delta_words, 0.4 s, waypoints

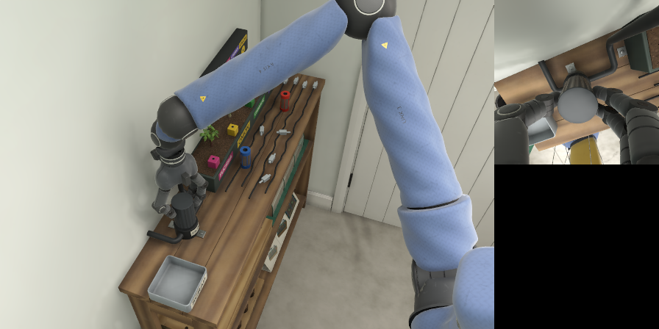R -179 965 753, 1 100 0, 73 -1 69, 47, tips 0 -35 176, 15 34 178, -15 34 178. Base. Camera 1081, -1 73 68, 100 1 0

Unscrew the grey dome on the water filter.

R right 2 up 1 near 1 ccw 44 close 13t500499500i500499500m500499500 B500500500
